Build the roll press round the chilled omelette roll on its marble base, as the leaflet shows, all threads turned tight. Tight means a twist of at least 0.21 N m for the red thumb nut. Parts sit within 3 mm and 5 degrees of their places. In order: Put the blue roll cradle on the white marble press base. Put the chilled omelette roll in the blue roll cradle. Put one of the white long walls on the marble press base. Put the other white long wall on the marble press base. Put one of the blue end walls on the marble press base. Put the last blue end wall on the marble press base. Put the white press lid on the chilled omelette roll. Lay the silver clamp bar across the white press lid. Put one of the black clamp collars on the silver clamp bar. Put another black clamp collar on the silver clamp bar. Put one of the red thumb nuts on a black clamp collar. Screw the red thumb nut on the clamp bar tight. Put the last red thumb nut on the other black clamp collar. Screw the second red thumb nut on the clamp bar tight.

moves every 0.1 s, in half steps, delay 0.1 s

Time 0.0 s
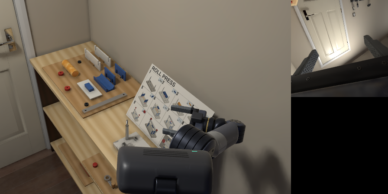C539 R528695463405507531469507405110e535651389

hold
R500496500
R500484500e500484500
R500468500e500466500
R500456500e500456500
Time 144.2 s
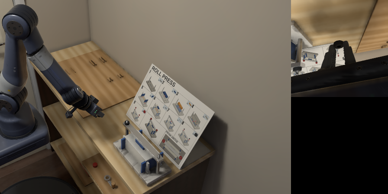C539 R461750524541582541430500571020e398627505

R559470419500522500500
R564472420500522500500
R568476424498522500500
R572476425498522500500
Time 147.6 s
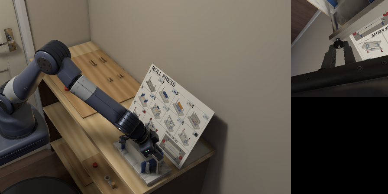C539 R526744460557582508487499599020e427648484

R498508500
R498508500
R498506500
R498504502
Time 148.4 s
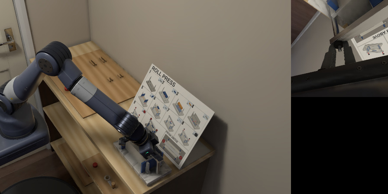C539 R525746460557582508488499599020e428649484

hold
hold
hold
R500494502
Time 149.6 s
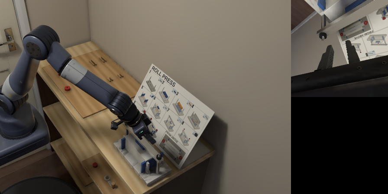C539 R515733474554584508470510595031e418639491

R432492587481468507500
R432494587481468507500
R430496589481466507500
R432500587483466507500
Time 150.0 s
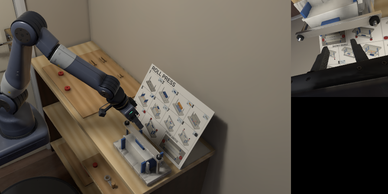C539 R500731493548588507448522582053e406631501

R432502587483466507500
R432506587485466507500
R432510587485466507500
R432514587487466506500
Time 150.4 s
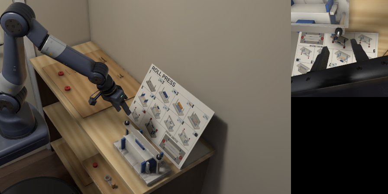C539 R486732512542591507428529563053e396627508

R434516586487466506500
R433516584487466506500
R433518584487466508500
R433518584489464508500
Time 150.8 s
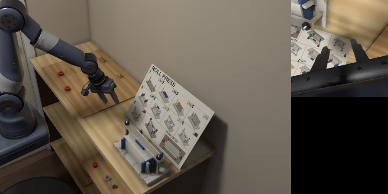C539 R471736531536593507413531539053e388625512

R434518586489464508500
R434518586487466508500
R435518584487466506500
R434518586489464508500
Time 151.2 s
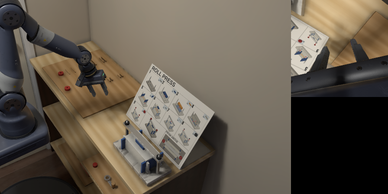C539 R456740550529595506405529511053e386625517

R435518584491466508500
R435518584491466508500
R434518586491464508500
R434518588491464508500
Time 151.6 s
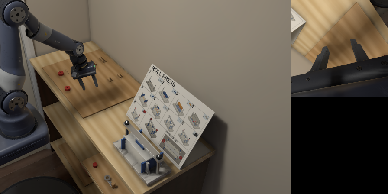C539 R442744568524597504404524484053e385626523

R434518588493462509500
R434518586495462509500
R434518586495464509500
R433518584495464509500
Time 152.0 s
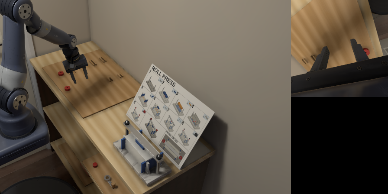C539 R427748587517598504412517456053e386628534

R432518589495464509500
R434518586497464509500
R435518586497464509500
R434518586495464509500
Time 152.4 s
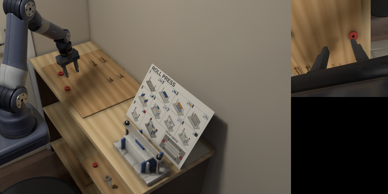C539 R412752606511599504426511433053e384632546

R432518589496462511500
R435516584495464509500
R437516582497464509500
R440518575497466509500
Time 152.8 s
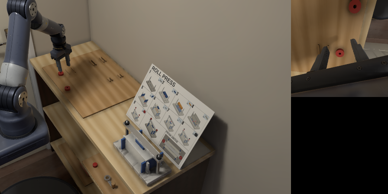C539 R397756625504600501447503415053e382640560

R458524554497476507500
R475530531499486504500
R490522512
hold
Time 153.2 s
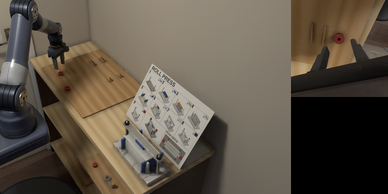C539 R389762635500600499461499408053e379648570

hold
hold
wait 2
R501496496
hold
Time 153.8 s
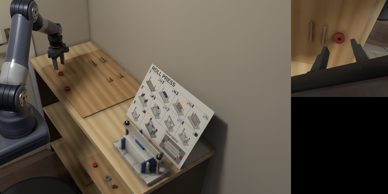C539 R389762635500600500461500408053e379648571

R502498498
hold
hold
R500514498
R502530498
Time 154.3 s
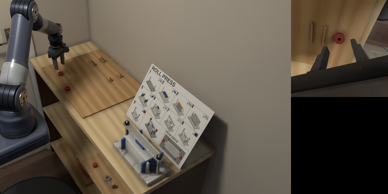C539 R389762635500600500461500408053e379648571

R502540498
R500540498
R500534498
R499530496
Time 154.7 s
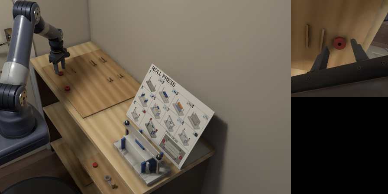C539 R389771635500600500461500408053e380652575

R502522498
R500516498
R500506498
hold
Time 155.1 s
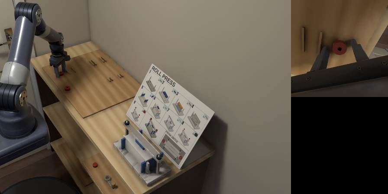C539 R389775635500600500461500408053e380655577

hold
R500498498500500500460
R500498498500500500460
R500498498500500500460
R502498498500500500460
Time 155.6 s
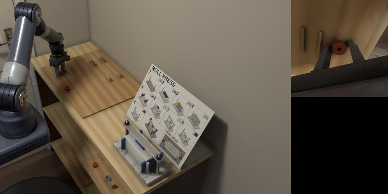C539 R389775635500600500461500408038e380655577

R502498498500500500467
hold
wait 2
R506484489502494500500
R518468475502488500500
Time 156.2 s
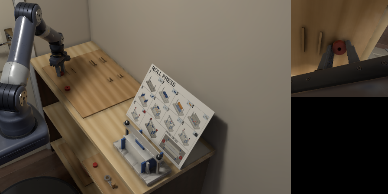C539 R390775635500600500462500408030e380655577

R535462454500480500500
R550468435498472500500
R556470426498466500500
R560468423500464500500
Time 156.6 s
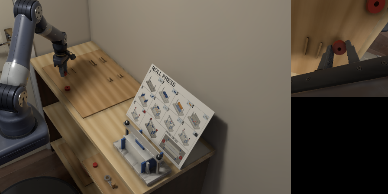C539 R398768624499600500478500402030e383648570

R560468423500464498500
R560468421500464498500
R560468423498464500500
R562468423498464500500
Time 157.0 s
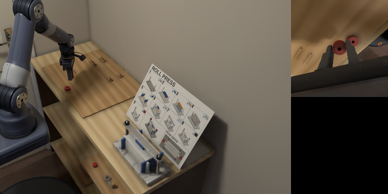C539 R411761608500600501505501400030e389639557

R562468421498462498500
R558470423500464498500
R558470423500464500500
R562468421498464500500
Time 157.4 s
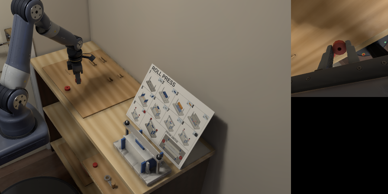C539 R424755591500600501533501406030e392634545

R560468423498464498500
R560468423500462498500
R560470423500464498500
R560470423498464500500
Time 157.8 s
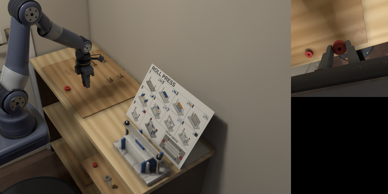C539 R438748574500600501558501418030e394630533

R560468423498464500500
R562468423498462498500
R562468423500462498500
R560470425500464500500
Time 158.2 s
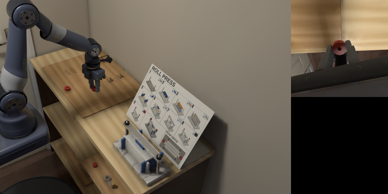C539 R451741558500600501578500437030e395628525

R562474423498464500500
R564478422498464498500
R564482422498462498500
R562486421500462500500
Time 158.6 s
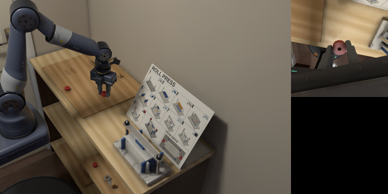C539 R464736541500600501592500461030e398628519

R564490420500464500500
R562494423498464498500
R564498420498462498500
R562500423500464500500
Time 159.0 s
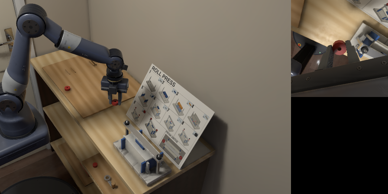C539 R478734524500600501599500488030e405630514

R560502425500466500500
R550508435500472498500
R530520460500482498500
R511530484
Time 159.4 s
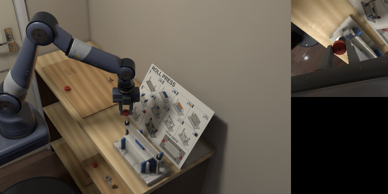C539 R490735509500600501599500511030e415635509

R502522498
hold
hold
hold
hold
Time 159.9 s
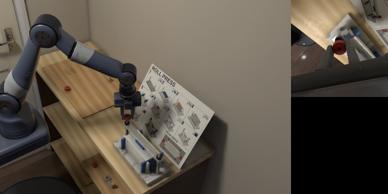C539 R491739508500600501599500512030e418637508

hold
R498500502
R496500503
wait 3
R500502500
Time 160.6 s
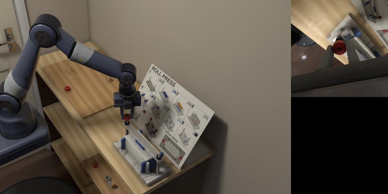C539 R490739508500600501599500512030e418637508

R500506500
R500508498
R498508498
R498506498
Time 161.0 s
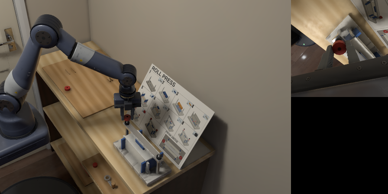C539 R491741508500600501599500512030e418637508

R498504500
R498504500
R498508500
R500510500
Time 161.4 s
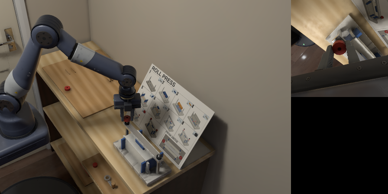C539 R490742508500600501599500512030e419637508

R500510500
R498506500
R498498500
hold
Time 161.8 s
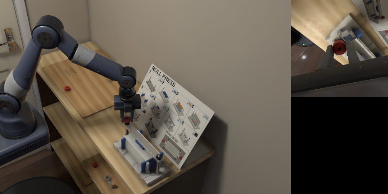C539 R490743508500600501599500512030e420638508

hold
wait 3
R498498500500532500500
R498500500500566500500
R498500500500586500500
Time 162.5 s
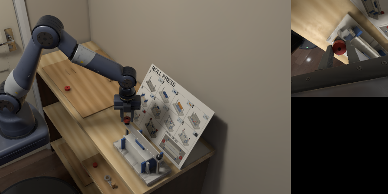C539 R490743508500600501600500495030e419638508

R498500500500598500500
R500498500500606500500
R500498500500608500500
R500498500500606500500
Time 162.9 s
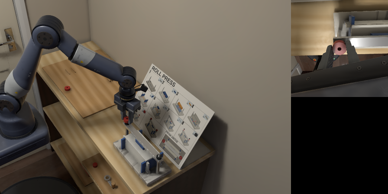C539 R490743508500600501571500430030e419638508

R500498500500608500500
R500498500500606500500
R500498500500606500500
R500498500500606500500
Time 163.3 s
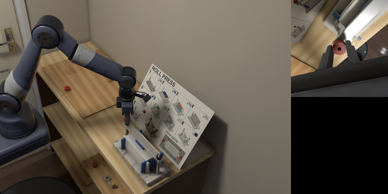C539 R490743508500600501498501400030e419638508

R500498500500606500500
R500498500500608500500
R500498500500608500500
R500498500500606500500
